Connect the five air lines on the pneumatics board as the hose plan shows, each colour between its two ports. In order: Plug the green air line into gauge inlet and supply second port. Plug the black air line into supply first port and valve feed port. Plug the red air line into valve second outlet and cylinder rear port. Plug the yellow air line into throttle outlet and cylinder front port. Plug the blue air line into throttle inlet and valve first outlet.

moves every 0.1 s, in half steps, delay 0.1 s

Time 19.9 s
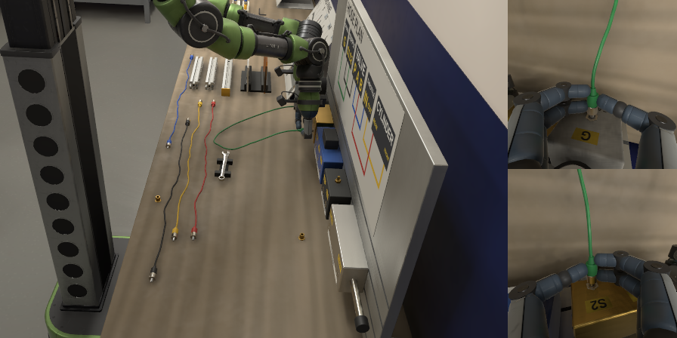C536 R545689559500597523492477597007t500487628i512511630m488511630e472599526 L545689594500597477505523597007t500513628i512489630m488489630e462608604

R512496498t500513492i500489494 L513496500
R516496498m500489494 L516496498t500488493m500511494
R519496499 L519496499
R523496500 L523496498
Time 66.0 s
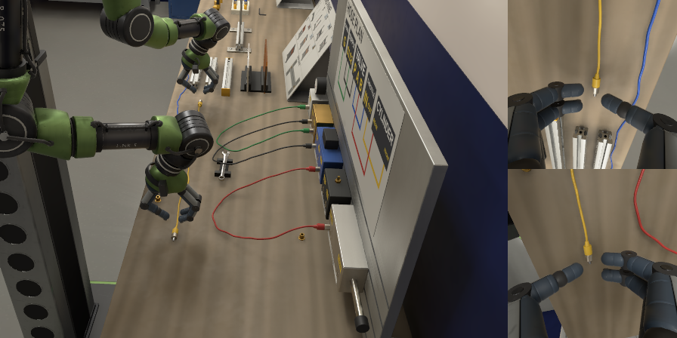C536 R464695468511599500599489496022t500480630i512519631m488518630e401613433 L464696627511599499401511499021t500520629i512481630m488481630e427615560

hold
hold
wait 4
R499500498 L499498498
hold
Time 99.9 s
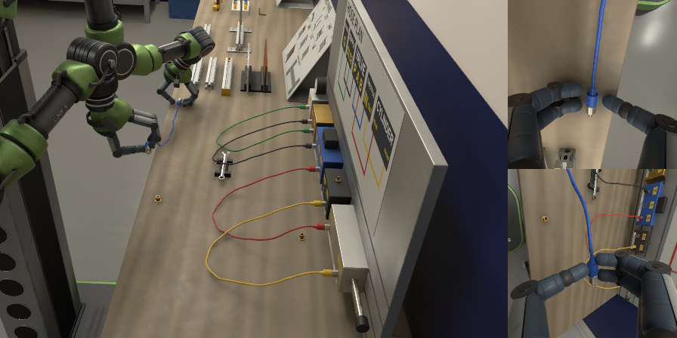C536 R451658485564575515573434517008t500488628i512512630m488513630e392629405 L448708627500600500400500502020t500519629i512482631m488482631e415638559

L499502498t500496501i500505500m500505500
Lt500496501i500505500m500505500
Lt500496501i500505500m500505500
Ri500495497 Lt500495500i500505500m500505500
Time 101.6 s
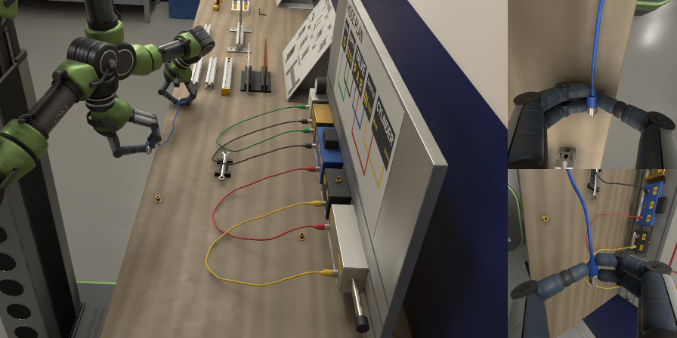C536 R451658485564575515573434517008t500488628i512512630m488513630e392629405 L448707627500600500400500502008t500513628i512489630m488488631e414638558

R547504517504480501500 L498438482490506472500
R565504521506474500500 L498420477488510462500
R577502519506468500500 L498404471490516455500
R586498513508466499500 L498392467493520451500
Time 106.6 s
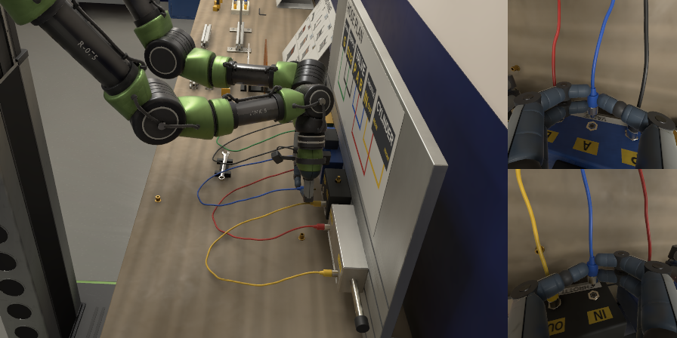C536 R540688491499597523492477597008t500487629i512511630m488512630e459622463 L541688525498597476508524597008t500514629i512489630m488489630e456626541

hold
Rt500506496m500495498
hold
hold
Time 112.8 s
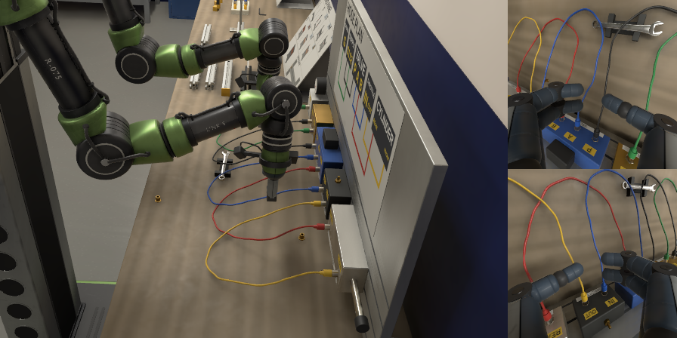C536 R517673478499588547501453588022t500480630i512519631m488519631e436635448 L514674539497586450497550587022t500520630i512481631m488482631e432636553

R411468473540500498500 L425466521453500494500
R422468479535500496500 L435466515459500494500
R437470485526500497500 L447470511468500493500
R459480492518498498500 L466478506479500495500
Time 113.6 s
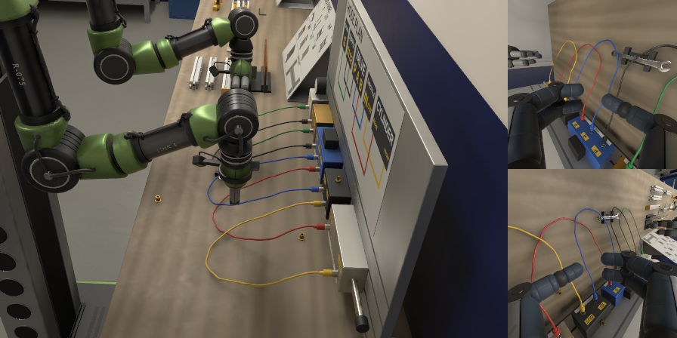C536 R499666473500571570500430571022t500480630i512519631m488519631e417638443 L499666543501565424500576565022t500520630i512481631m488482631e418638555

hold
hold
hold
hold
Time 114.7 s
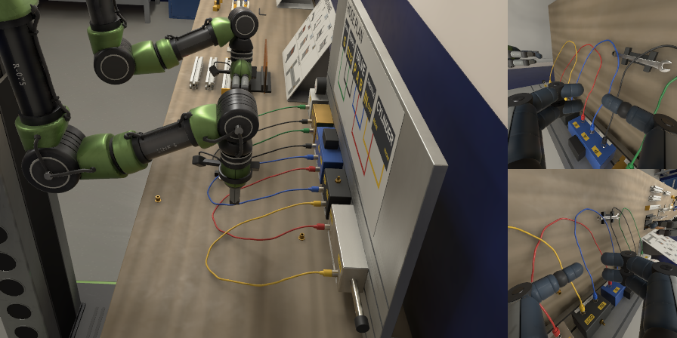C536 R499666473500571570500430571022t500480630i512519631m488519631e417638443 L499666543500565424500576565022t500520630i512481631m488482631e418638554

done
